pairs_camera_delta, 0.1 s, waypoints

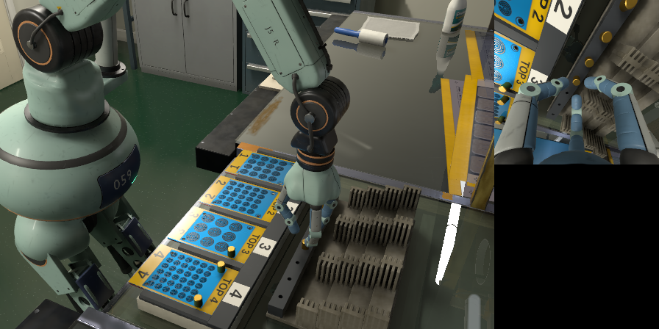R 108 119 847, -1 83 56, 91 24 -34, 28, tips 0 -22 146, 19 11 146, -19 11 147. Base. Camera 1428, 1 -82 -57

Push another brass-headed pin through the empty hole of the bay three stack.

position x=-1 y=+8 z=+4 rotation rx=+0.2 ry=-0.4 rz=-0.1 grip=-5 thumb thumb_x=+0 thumb_y=+4 thumb_z=+1 index index_x=-3 index_y=-2 index_z=+1 middle middle_x=+5 middle_y=-3 middle_z=+0 | base forward=+0 left=+0 turn_left=+0.0
